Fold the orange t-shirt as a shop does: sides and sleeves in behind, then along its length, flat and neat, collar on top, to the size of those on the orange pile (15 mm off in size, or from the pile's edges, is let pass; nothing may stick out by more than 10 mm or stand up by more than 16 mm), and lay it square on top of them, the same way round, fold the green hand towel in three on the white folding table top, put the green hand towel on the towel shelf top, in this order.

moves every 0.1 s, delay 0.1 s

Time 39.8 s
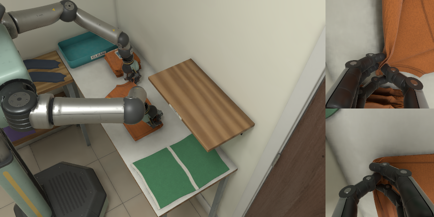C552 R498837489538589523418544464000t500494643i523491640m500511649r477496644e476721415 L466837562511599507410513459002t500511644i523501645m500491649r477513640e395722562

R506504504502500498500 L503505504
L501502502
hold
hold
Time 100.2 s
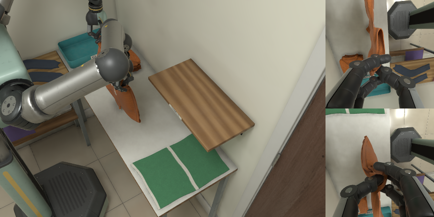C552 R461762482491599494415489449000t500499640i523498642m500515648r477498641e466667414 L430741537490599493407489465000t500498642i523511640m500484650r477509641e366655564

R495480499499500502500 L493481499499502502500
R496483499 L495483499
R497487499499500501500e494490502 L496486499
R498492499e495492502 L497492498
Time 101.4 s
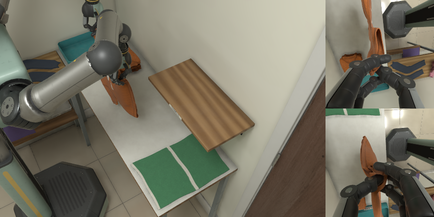C552 R460753482488599492415486449000t500499640i523498642m500515648r477498641e461660414 L428732537488599493406486468000t500498642i523511640m500484650r477509641e362648560

hold
hold
hold
hold
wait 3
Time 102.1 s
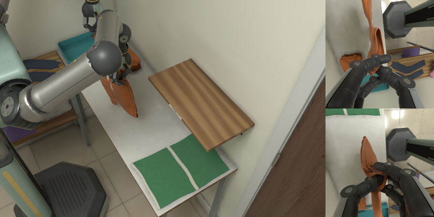C552 R460753482488599492415486449000t500499640i523498642m500515648r477498641e462660414 L428732537488599493406486468000t500498642i523511640m500484650r477509641e362648560

hold
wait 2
R490501495 L490500496499500500500
R481502491500500501500 L482500492499501501500
R477504490499500502500 L478500491499502501500
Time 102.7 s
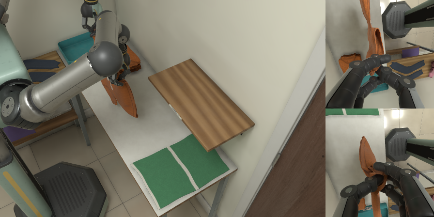C552 R458754481488599492415486449000t500499640i523498642m500515648r477498641e462660413 L426732536488599492406486468000t500498642i523511640m500484650r477509641e361648561

R477505490 L477500490499502502500
R478506490499500501500 L478502491498502502500
R479507490499500502500 L479503491498502502500e490501506
R479509491499500502500 L479504491499502502500e490501505
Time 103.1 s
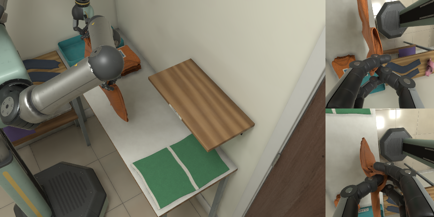C552 R447756477486599491415483449000t500499640i523498642m500515648r477498641e463661411 L416733532485598490406483472000t500498641i523511640m500484650r477509641e356649564

R479510491499500502500 L479504491499502501500e491503506
R480511491499500502500 L481505491498502501500e493505507
R481512491499500502500 L482505492498502502500e495504506
R483513492499500502500 L482507493498502502500
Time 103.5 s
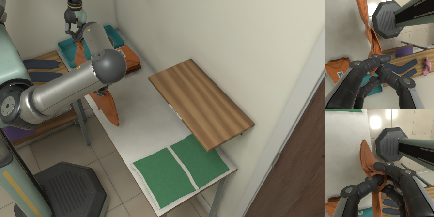C552 R439761473483598490416480450000t500499640i523498642m500515648r477498641e465664410 L407735529483598489405481475000t500497641i523511640m500484650r477509641e351650567

R485514492499500502500 L484508493498503502500
R487516493499500502500 L487508494498503502500
R489516494499500502500 L489509494499502502500
R490519495499500502500e504509507 L490514495499502501500
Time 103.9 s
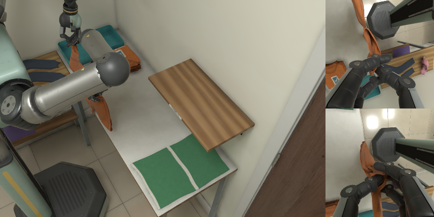C552 R432768470480597488417477450000t500499640i523498642m500515648r477498641e467668411 L401739526480597487405478479000t500497641i523511640m500484650r477509641e349652570

R491522495 L491518495499503500500
R491525496499500501500 L491522496499503500500
R492527496 L492525496499503501500e507511506
R493530496 L493529497499502501500e509512506
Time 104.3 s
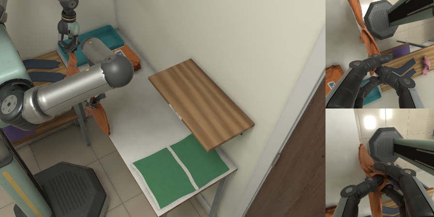C552 R429778468478597486417474450000t500499640i523498642m500515648r477498641e469673415 L397748524478597487404476484000t500497641i523511640m500484650r477509641e350656573

R494530496500500501500 L494531496499503500500e511514507
R495531496 L495532497499503500500e513516507
R497531498 L496531498499503500500e513516506
R497532498 L497531499e514516505
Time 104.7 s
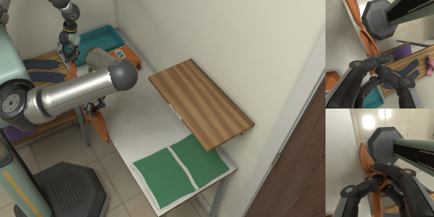C552 R427790467477596486417473450000t500499640i523498642m500515648r477498641e472682419 L395760523477596486404475488000t500497641i523511640m500484650r477509641e355662576

R498532498 L498531500500502499500e514515504
R498534499 L499531500e514516504
R498536499501501499500 L500532500500501498500e514518503
R499534499 L500531501501501498500e513521505
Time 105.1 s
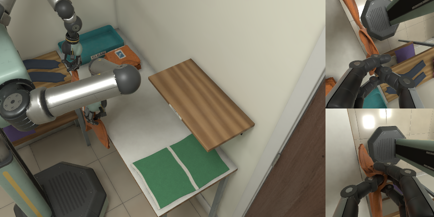C552 R426805467477596486418473450000t500499640i523498642m500515648r477498641e473692424 L395774523477596486404475491000t500497641i523511640m500484650r477509641e361669578

R499531499501500498500 L500531500501501498500e513528507
R499525499501500498500 L500528500501501498500e511526506
R500519500502500498500 L501524501501500498500e509519503
R501513500502500498500 L505520503502498498500e508515502
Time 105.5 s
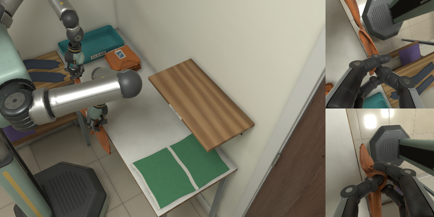C552 R425819467479597487417475451000t500499640i523498642m500515648r477498641e474702428 L396789524479597487403478492000t500497641i523511640m500484650r477509641e366680580

R503509501502500498500 L510517506503496497500
R507506504502500497500 L516515509503495497500e505517503
R509505505501500497500e501508499 L520514512503495497500e505519503
R511505506501500497500e502512496 L523513515503495497500
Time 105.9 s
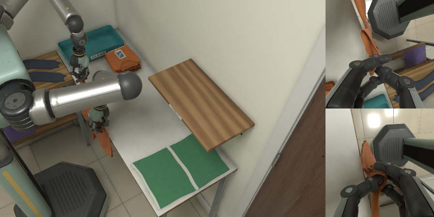C552 R427823468482598490416479450000t500499640i523498642m500515648r477498641e474705429 L400796526483598489403481487000t500497641i523511640m500484650r477509641e369686581

R512504507502500497500e502509496 L526512516503495496500
R513503507502500497500 L526512516503495496500
R513503507502500498500 L526511516503496497500
R512504507502500498500 L523511515503496497500
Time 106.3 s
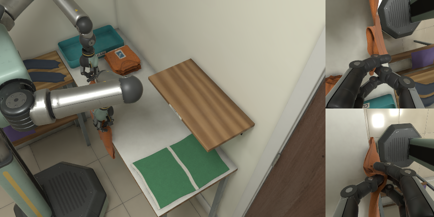C552 R433825471486599491415484450000t500499640i523498642m500515648r477498641e474708428 L412802533488599492403487479000t500497641i523511640m500484650r477509641e372691580

R512504507501500497500 L522512514503495497500
R512503507501500497500 L521512513503495497500
R512503507502500497500 L520511513502496497500
R511503506502500497500 L518510512502496497500e504517500
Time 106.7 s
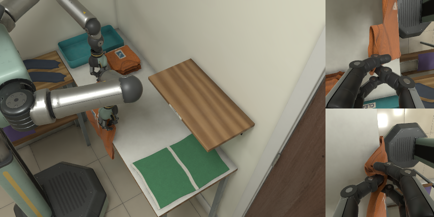C552 R439827475489599493415487449000t500499640i523498642m500515648r477498641e474709428 L422807540492600495404491472000t500497641i523511640m500484650r477509641e376695579

R512503506502500497500 L518510511502496497500
R512502507 L518510511502496497500
R512502507501500498500 L518509511502496498500
R512503507502500497500e501510497 L517509511502496498500e508505496
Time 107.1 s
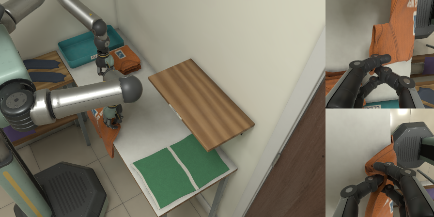C552 R445829479493600496414492449000t500499640i523498642m500515648r477497641e474709429 L432813545497600497406496465000t500497641i523511640m500484650r477509641e378701578

R512503507502500497500e501511495 L517509510502496497500e508509495
R512502506 L516509510502496497500e508508495
R512501507501500498500 L515508510502496498500
R511502507502500498500 L515507510501497498500
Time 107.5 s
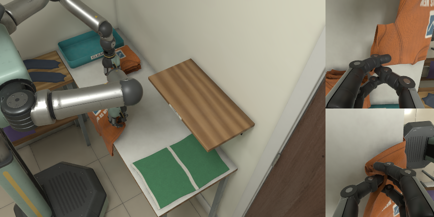C552 R451830482496600497414496449000t500499640i523498642m500515648r477497641e474712428 L440817550500600499408499460000t500497641i523511640m500484650r477509641e382704576

R511502506502500498500 L514508509501497498500
R511501505501500498500 L513507508502497498500
R510501505501500498500 L512506508502497498500
R506500503 L507503505
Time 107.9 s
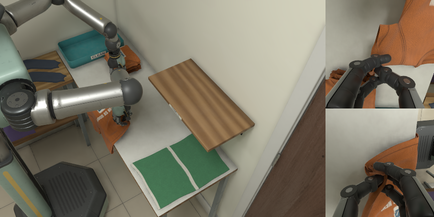C552 R456831485499600499414499449000t500499640i523498642m500515648r477497641e474713429 L446821554502600501410502456000t500497641i523511640m500484650r477509641e385707574

hold
hold
hold
hold
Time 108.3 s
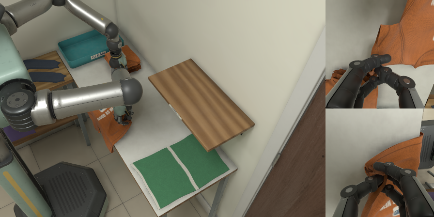C552 R457832486500600500414500449000t500499640i523498642m500515648r477497641e473713429 L448822555503600501411503455000t500497641i523511640m500484650r477509641e386708573

hold
hold
hold
hold
hold
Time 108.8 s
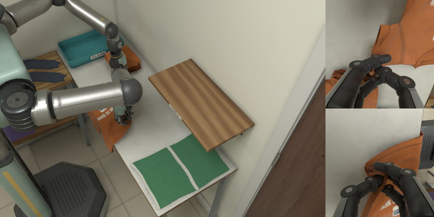C552 R457832486500600500414500449000t500499640i523498642m500515648r477497641e473713429 L448822555503600501411503455000t500497641i523511640m500484650r477509641e386708573

hold
R501501500 L502501501
R502502502500500499500 L505504503500499499500
R503503503 L507506504
R505504503501500499500 L508506504501499499500
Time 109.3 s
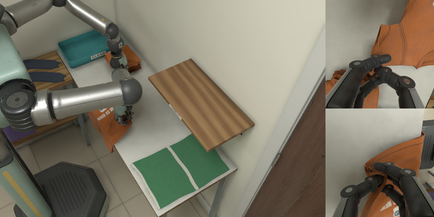C552 R458832486500600500414500449000t500499640i523498642m500515648r477497641e473713430 L449823555503600501411504454000t500497641i523511640m500484650r477509641e386709572

R505504503 L509507505
R506504503501500499500 L510508505501499499500
R506505504 L510509505
R506505504501500499500 L510510506501499499500
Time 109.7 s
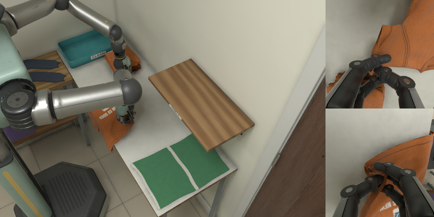C552 R460834488501600501414502449000t500499640i523498642m500515648r477497641e473715431 L454826558504600502412505453000t500497641i523511640m500484650r477509641e389712570

R506505504501500498500 L511509506501499498500
R506506504 L511510506501498498500
R506505504501500499500 L511510506
R506505504501500498500 L511509506501499499500e509517488
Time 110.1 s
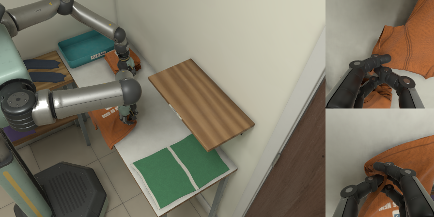C552 R463837490503600502414503449000t500499640i523498642m500515648r477497641e472717433 L458830560506600503412506452000t500497641i523511640m500484650r477509641e392717566

R507504504501500498500 L510509505501499498500
R506504504502500498500 L509509506501498498500
R505504504e499509500 L509508506
R504504503501500498500e499512498 L508507504501499499500
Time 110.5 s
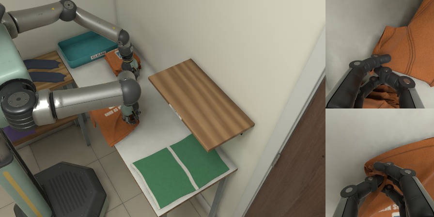C552 R466839493505600503414506449000t500499640i523498642m500515648r477497641e472718434 L464836563508600504414509450000t500497641i523511640m500484650r477509641e395723563

R504503502 L506506504
R503502501501500499500 L505505503501499499500
hold
R500499499
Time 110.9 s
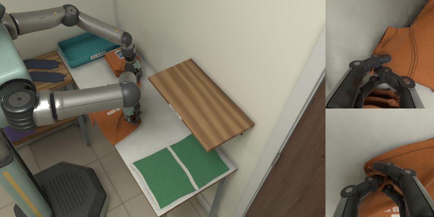C552 R468841494507600504414508449000t500499640i523498642m500515648r477497641e471721433 L467839565509600504415510449000t500497641i523511640m500484650r477509641e397726558

L499498500
hold
L499499500
Rt500514492 Lm500526489
R502499500500500499500t500506496i500504501m500486494r500505502 L500499501t500493494i500492503m500519492r500493502
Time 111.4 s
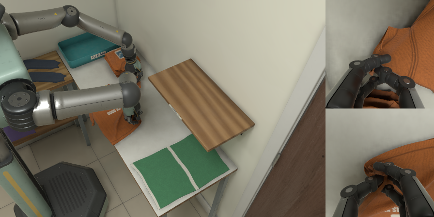C552 R468841494507600504414509449000t500499640i523498642m500515648r477497641e471721433 L468839565509599505415510449000t500497641i523511640m500484650r477509641e398726558

R504499502501500498500t500488502i500518504m500500497r500519504 L501498502501500499500t500514502i500480506m500502496r500479505
R505499503501500498500t500474504i500525504m500511498r500525504 L501498502t500529504i500467506m500490497r500466506
R505499503502500498500t500472505i500521503m500514499r500521503 L501498502t500529504m500487497
R505498503502500498500t500478503i500516502r500516502 L501499500500500499500t500525502i500477501m500487499r500482501
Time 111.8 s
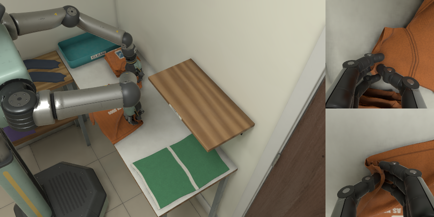C552 R470842495509599505415510449010t500490642i523512645m500517646r477512645e471721434 L469839566510599506415511449006t500507643i523494645m500484647r477491645e398727558

R505499503501500498500t500489501i500509501m500505500 L501499500t500513501i500486500m500494500r500491500
R505499504501500497500t500496500 L502498501t500506500i500493500m500498500r500496500
R505499504502500497500 L502498501501500499500t500501500i500498500
R505498503 L501498501
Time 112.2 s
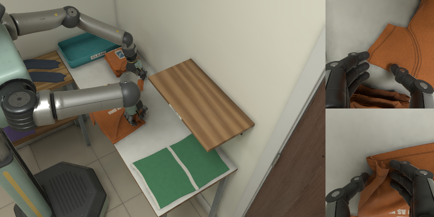C552 R473841497512599507415514449040t500470645i523527647m500528646r477527647e471722434 L470839566510599505415512449040t500530645i523471646m500472647r477473647e398727557

R505499502501500498500 L501498500i500501500
R505499503501500498500 L502498501500500499500
R505499503501500498500 L501499501
R503499502
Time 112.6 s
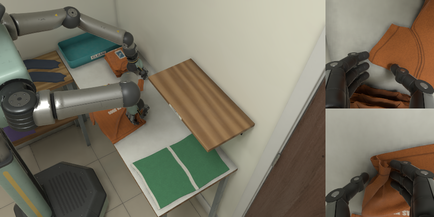C552 R475841498515598509415518449040t500470645i523528647m500528646r477528647e471722434 L471839567512599506415513449040t500530645i523472646m500472647r477472647e398727556

L499499499
hold
hold
hold
R501498500501500499500 L498493499
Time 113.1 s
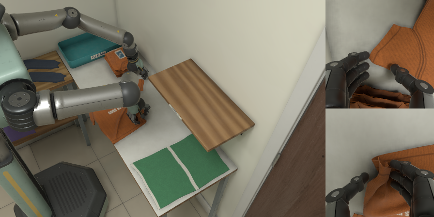C552 R476841499516598509416519450040t500470645i523528647m500528646r477528647e471722435 L472839567512599506415513449040t500530645i523472646m500472647r477472647e399727556

R502497501502500498500 L498488499
R502496501 L497485499
R503496501501500498500 L496486498500500501500
R504497502501500497500 L496486497
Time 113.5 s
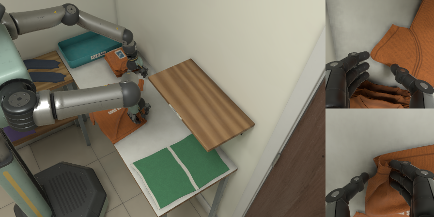C552 R478840499518598511416521450040t500470645i523528647m500528646r477528647e471721434 L471834567512599506415513449040t500530645i523472646m500472647r477472647e398724559

R505498502502500497500 L495486496499500501500
R505498502502500497500 L492487496
R506498503502500496500 L491487496499500502500
R506498504503500496500 L490488494e499490503
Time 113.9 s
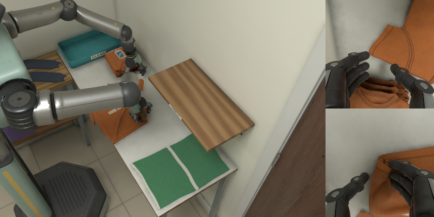C552 R480840501523596513417526451040t500470645i523528647m500528646r477528647e471721433 L469829566510599506415512449040t500530645i523472646m500472647r477472647e396720562

R508499504503500496500 L487489492499500502500
R509499504502500496500 L485488491498500502500
R509498506502500496500 L483489490498500502500
R510498506503500495500 L483490490499500502500
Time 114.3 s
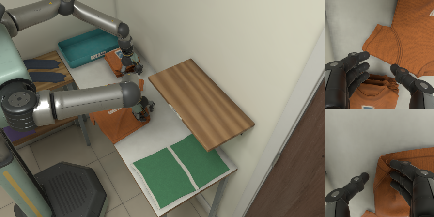C552 R484840503529594517419533452040t500470645i523528647m500528646r477528647e471721434 L463824562508600504415508449040t500530645i523472646m500472647r477472647e393715566

R509499505503500495500 L482491490499500502500
R509499505503500496500 L483492490499500502500
R509499505503500496500 L484492490499500502500
R510499505503500496500 L485492490499501502500e495493505
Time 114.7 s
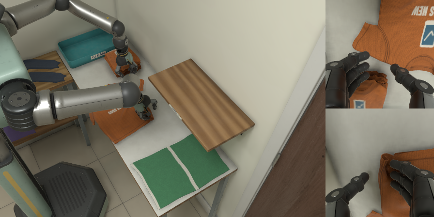C552 R489839506535592521421540453040t500470645i523528647m500528646r477528647e471722434 L456820558505600503414506449040t500530645i523472646m500472647r477472647e389712570

R509499505502500496500 L485493491e496493504
R509499504502500496500e498506500 L485494491499501501500
R508499505502500497500e498509498 L486493491499501501500
R507502503502500497500 L485496490499501502500
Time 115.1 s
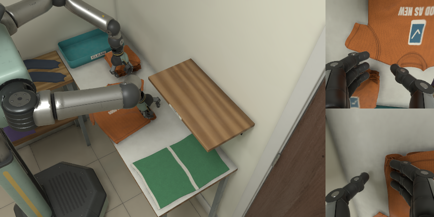C552 R493839508540589523424546454040t500470645i523528647m500528646r477528647e471723434 L450818555503600501413504450040t500530645i523472646m500472647r477472647e385709573

R508499504502500497500 L487495491
R507500503502500497500 L487496492499501501500
R505500504502500497500 L488496492499501501500
R505500503502500497500 L489496493
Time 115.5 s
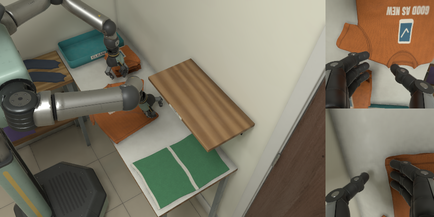C552 R497840510543586526426550456040t500470645i523528647m500528646r477528647e470726434 L444816551502600500413501451040t500530645i523472646m500472647r477472647e383708576

R505499502 L490497494500500501500
R503499501501500499500 L494498496
R500499500
L499499499
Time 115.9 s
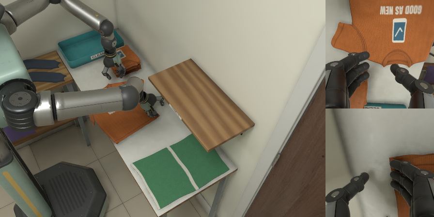C552 R499840511545585527427553457040t500470645i523528647m500528646r477528647e470727434 L441815550501600500413501451040t500530645i523472646m500472647r477472647e381708577

hold
R499498499t500498500i500502500m500502500r500502500 Lt500502500i500498500m500498500r500498500
R498494497t500497500i500503500m500503500r500503500 L498498498t500503500i500497500m500497500r500497500
R496489496 L496498497r500497500
R493485494499500501500 L495498496
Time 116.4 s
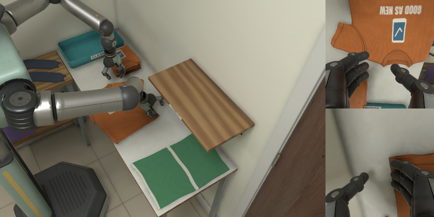C552 R498839511545585527427553457043t500469645i523529647m500529646r477530647e470726433 L441815549501600500413500451043t500531645i523471646m500471647r477471647e381708577

R491482493499500502500 L494497496
R490481492498500503500 L493497496499501501500
R489481489497500505500 L493497496
R487480487496500506500 L493498495
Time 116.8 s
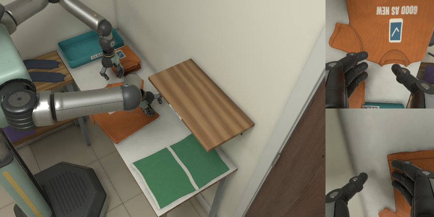C552 R496833509544586526426551456046t500467645i523531647m500531646r477531647e472721430 L439814548501600500413500451046t500532645i523469646m500469647r477469647e380707578

R485481484496500507500 L493498495500501501500
R484480483495500507500 L493497495
R484480481495501507500e503483493 L493497495499501501500
R482481480495500508500 L493498496499501501500
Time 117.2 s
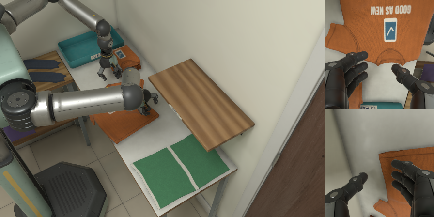C552 R489824502534592521421540453046t500467645i523531647m500531646r477531647e474715425 L436814546499600499412498453046t500532645i523469646m500469647r477469647e379707578

R482483480495500508500 L492498496
R482484480495500508500 L492497495500502501500e500496501
R482485480495500508500 L492497494499502501500e501495499
R482487480495500508500 L492498494499501501500e500497500
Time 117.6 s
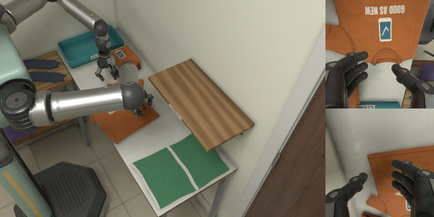C552 R481817494524596514417527451046t500467645i523531647m500531646r477531647e476708420 L432813545498600498411497454046t500532645i523469646m500469647r477469647e378706579

R483488482495500508500 L492498495499501501500e499502500
R482490483495500508500 L492497495e499501500
R483490484495500508500 L492497494499501501500
R485493484495500507500 L492498495
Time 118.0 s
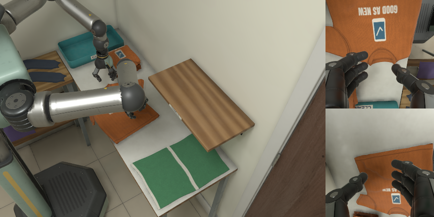C552 R473811486512599507415514449046t500467645i523531647m500531646r477531647e476704416 L429812542496600497410495456046t500532645i523469646m500469647r477469647e377705580

R486494485496500506500 L493499496500501501500
R488494488497500505500 L494498496500501501500
R490495491497500504500 L495498497
R494497494498500503500 L497499498
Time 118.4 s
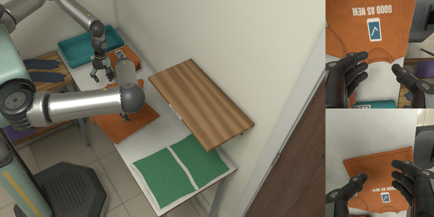C552 R467809479503600502414503449046t500467645i523531647m500531646r477531647e476703413 L426812541494600496410493457046t500532645i523469646m500469647r477469647e376705580

L498499499500501500500
hold
hold
R500501506500500499500t500501500i500499500m500499500r500499500 L502501503500499500500t500499500i500501500m500501500r500501500
